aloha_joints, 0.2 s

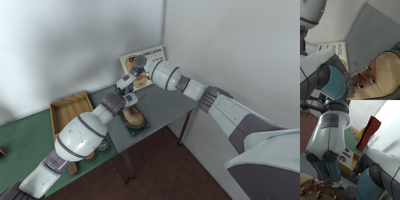R joints 64 33 -52 75 103 -77 -73, 720 -101 970, -1 22 -97, -16 96 22, 5, tips 24 40 133, 27 76 135, 9 54 93. L joints 49 20 -58 108 17 -66 -11, 665 -105 954, 54 18 -83, -39 92 -5, 0, tips 21 -48 153, 25 -67 155, 9 -56 79. Torso joints 554. Base. Head -23 45. Camera 122 -33 1536, 64 -28 -71, -40 -92 0
[0.855, 0.349, -1.007, 1.885, 0.296, -1.157, -0.189, 0.00, 0.021, -0.048, 0.153, 0.025, -0.067, 0.155, 0.009, -0.056, 0.079, 1.109, 0.582, -0.907, 1.311, 1.805, -1.347, -1.275, 0.04, 0.024, 0.040, 0.133, 0.027, 0.076, 0.135, 0.009, 0.054, 0.093, 0.554, 0.000, 0.000, 0.000, -0.407, 0.792]

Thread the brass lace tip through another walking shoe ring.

[0.833, 0.367, -1.042, 1.897, 0.161, -1.084, -0.206, 0.00, 0.022, -0.057, 0.150, 0.026, -0.057, 0.151, 0.009, -0.056, 0.079, 1.145, 0.602, -0.991, 1.403, 1.671, -1.288, -1.167, 0.04, 0.024, 0.040, 0.133, 0.027, 0.076, 0.135, 0.009, 0.055, 0.093, 0.554, 0.000, 0.000, 0.000, -0.405, 0.793]
